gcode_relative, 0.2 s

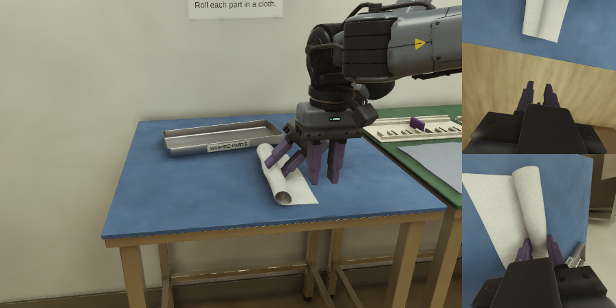R 244 -151 28, 68 -1 -74, 74 -1 68, 32. L 216 61 116, 0 0 -100, -100 1 0, 24. Base. Camera 434 597 405, -10 -91 -41, -99 12 -2

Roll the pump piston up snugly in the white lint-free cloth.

T1 G91 G1 X0.0 Y0.0 Z0.0 A0.2 B-0.3 C0.1 S47.4
